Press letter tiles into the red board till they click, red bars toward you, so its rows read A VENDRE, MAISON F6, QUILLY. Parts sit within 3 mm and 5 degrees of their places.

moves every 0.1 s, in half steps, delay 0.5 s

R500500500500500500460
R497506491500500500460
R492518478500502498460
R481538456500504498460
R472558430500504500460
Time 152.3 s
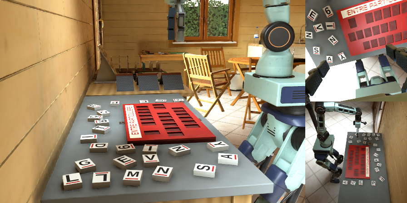C514 R519505503499600500488500599138e600415531

R465574410500506500468
R463580402500506500500
R459582399500508502500
R460582397500508502500
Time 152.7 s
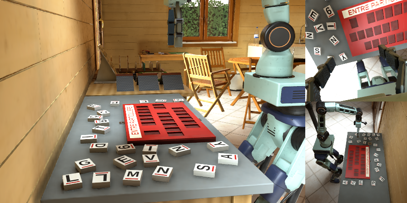C514 R517510498500600500490500599098e594416531

R461580400498506502500
R459582399497506504500
R458584397497508504500
R459582399500508502500
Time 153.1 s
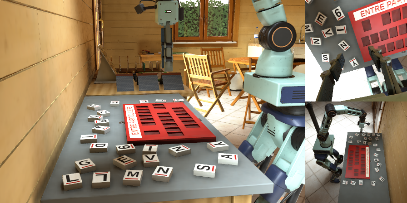C514 R508527477501600501495499600066e573424526

R460582397500506502500
R459582399497506504500
R461580402497508504500
R462576406497506504500
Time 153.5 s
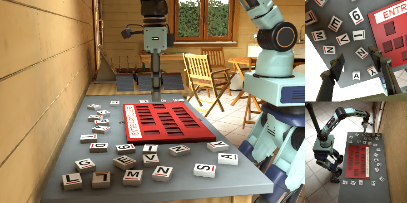C514 R499545455501600501500499600066e556439512

R469562423497504504500
R477540447497504504500
R487518473
R494506491
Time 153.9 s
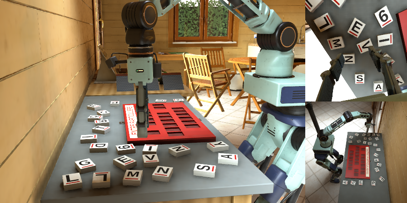C514 R491563433501600501506499600066e546462493

hold
hold
R498500500500500500500
R500500500
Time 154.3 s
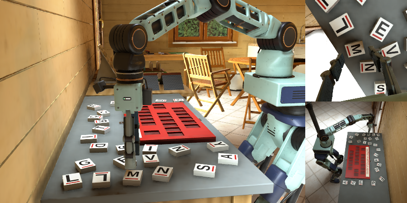C514 R486573421500600500509500600066e544479482

R500504500
R500514502500502500500
R499526504
R500532502500502500500
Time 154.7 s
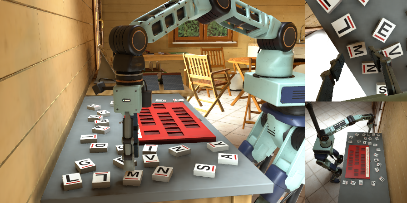C514 R486573421500600500509500600066e544479482

R500530500
R502528500
R500522500500500500478
R500512500
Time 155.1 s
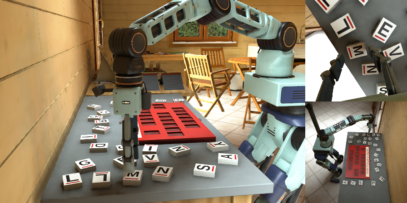C514 R486576421500600500509500600066e544481482

R500504500
hold
hold
R500480500
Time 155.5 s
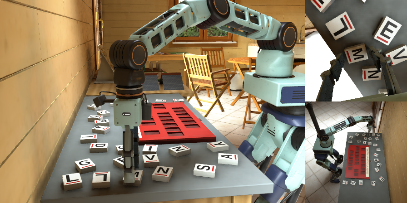C514 R486582421500600500510500599059e543484481

R500458502500498500500
R505450515500490500500e500456524
R514460533500478500500e493442539
R526472560500460500500e496422558
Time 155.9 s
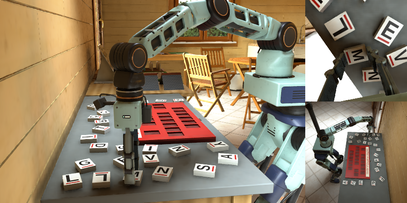C514 R486582421500600500510500600053e543484481

R538482584500444498500
R543488601500432498500
R544494605501428496500
R548500608501426496500
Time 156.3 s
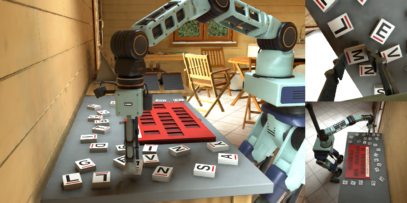C514 R488572426499600500498500600053e543474487

R548500608500428498500
R546500606502428498500
R546500608502426498500e513464588
R544500605501428496500
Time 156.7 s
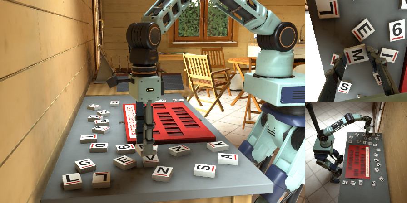C514 R496570445499600499454500589053e544456504

R544500603501430496500
R545502602500430498500
R541502591500436498500
R528502568502452498500
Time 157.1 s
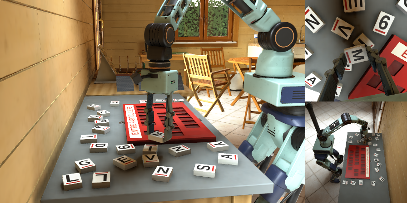C514 R506570468499600500414499551053e548445524

R519504544502470498500
R509512518500486498500
R501520504
R498516502
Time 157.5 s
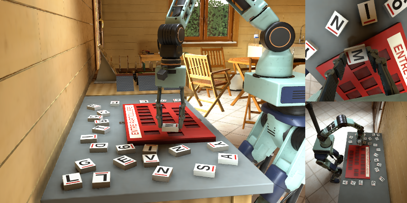C514 R516571490499600499400499501053e554439541

hold
hold
R503512496
R505524493502502502500
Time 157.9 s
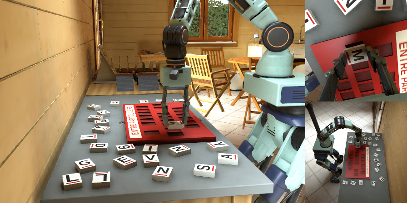C514 R519573496501600500401500487053e554439545

R505526495
R502518498500500500500
R500516502
R500516500
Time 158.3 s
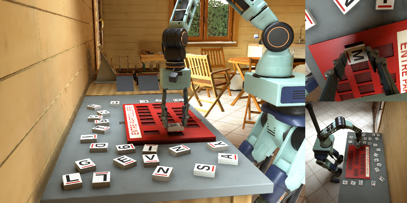C514 R519575496500600500401500487053e553440544

R500518500
R500522500
hold
R500518500
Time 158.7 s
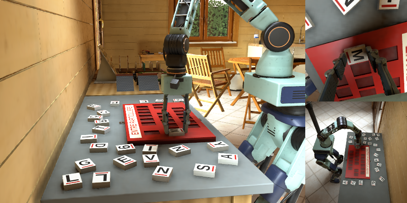C514 R519579495500600500401500488053e551442542

R500510500
R500500500
R500498500
hold
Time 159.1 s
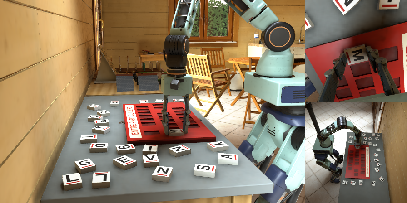C514 R519579495499600500401499488053e551442541

hold
R500498500500500498513
hold
hold
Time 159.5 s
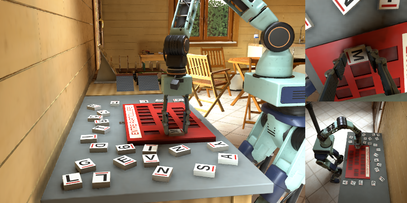C514 R519579495499600500401500488053e551441541

hold
R500494500
R500482500
R507476495e513488508
R516478489500498500500
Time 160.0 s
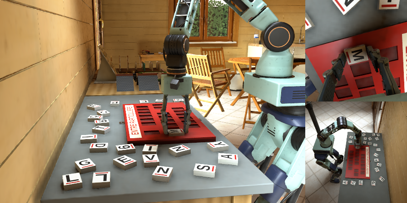C514 R519579495500600500401500488066e551442542

R535484474500494500500
R558492458500490500500
R573496444500486500500
R580498441500486500500
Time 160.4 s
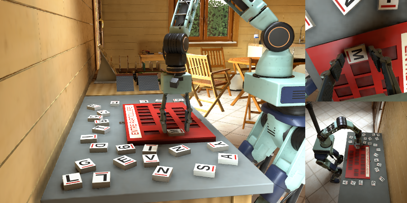C514 R519576495500600500401500488066e553440543

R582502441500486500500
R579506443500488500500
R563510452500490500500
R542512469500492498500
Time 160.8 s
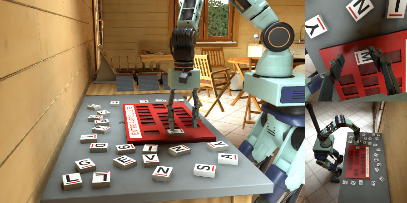C514 R529573488500600500402500482066e556436537

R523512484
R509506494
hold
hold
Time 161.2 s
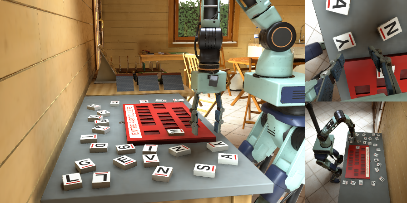C514 R546574474499600500404499472066e559434524

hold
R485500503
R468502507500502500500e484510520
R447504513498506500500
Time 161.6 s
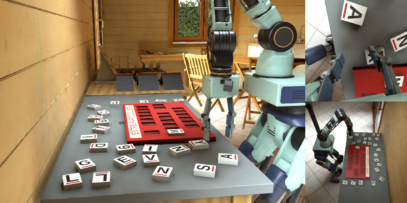C514 R551576471500600500405500470066e558435522

R434504517500506500500
R443506514500504500500
R460510509500504500500
R481516505
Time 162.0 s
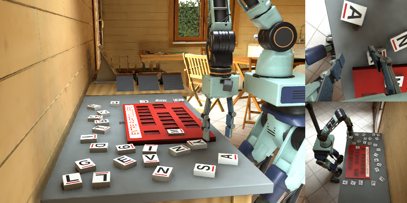C514 R549576472500600500405500470066e557436524

R496520501
R500518500
R500516500500500502478
R500510500
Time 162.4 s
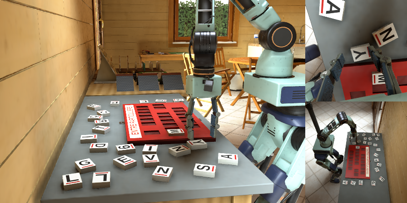C514 R536577475501600500403501474066e552440529

R500504500
R500502500
hold
hold
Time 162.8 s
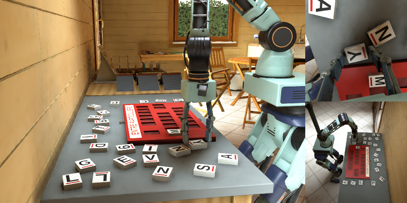C514 R535581475500600500403500475066e550442527

hold
hold
R500480500
R500460502500502500500
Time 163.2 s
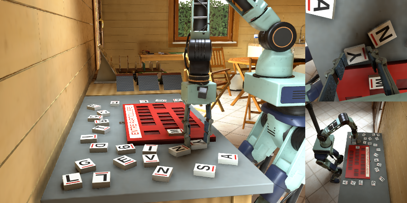C514 R535582475500600500403500475053e550442526

R499454514500512500500
R499462530500526500500
R496472558500550500500
R496482581500572498500
R493490594500584498500e540470538
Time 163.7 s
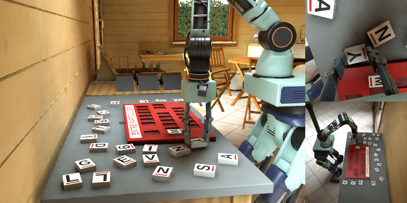C514 R535577475500600500403500475053e553439528

R492496600502590500500e539474533
R493498604502592500500e538478527
R493500604500592500500
R492500602500590500500
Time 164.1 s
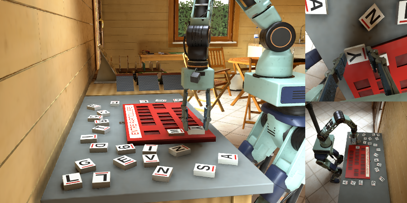C514 R534571487500600500401500511053e561432534

R494500603502590498500
R494498603502592498500
R492500600502588500500
R492500602502590500500
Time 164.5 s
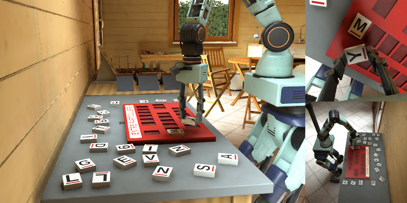C514 R533571513500600499437501577053e570427542

R493500598502588500500
R492498600502590500500
R492500602502590500500
R494500603502590498500
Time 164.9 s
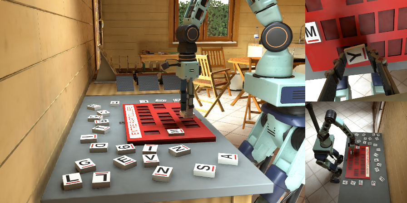C514 R531571533500600499494501600053e574425547

R492500602502590498500e495510530
R491502596502586500500
R492504588502578500500
R497504564502558500500
